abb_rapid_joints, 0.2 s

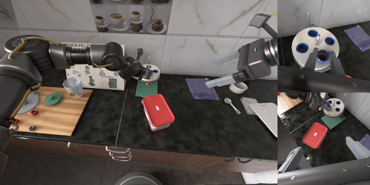R joints 112 67 -67 138 -74 20 -64, 427 -260 368, 41 49 -77, 83 -55 9, 110. L joints 94 12 -100 96 -40 -33 -55, 645 -62 197, 63 -48 -61, -60 -80 0, 30. Torso joints 765. Base. Camera 128 -1 608, 66 -1 -75, -1 -100 0
T_ROB_R: MoveAbsJ [111.7,67.0,-67.2,137.8,-74.2,19.5,-64.1], vmax, fine, tool0;
T_ROB_R: g_MoveTo 110.0;
T_ROB_L: MoveAbsJ [93.7,12.2,-100.0,95.8,-39.8,-33.2,-55.3], vmax, fine, tool0;
T_ROB_L: g_MoveTo 30.1;
Set_torso [765.0];
Set_base [0.0,0.0,0.0];

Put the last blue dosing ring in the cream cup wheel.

T_ROB_R: MoveAbsJ [111.7,66.9,-67.2,137.8,-74.2,19.5,-64.1], vmax, fine, tool0;
T_ROB_L: MoveAbsJ [93.0,12.3,-100.3,95.8,-39.1,-33.7,-55.9], vmax, fine, tool0;
T_ROB_L: g_MoveTo 0.0;
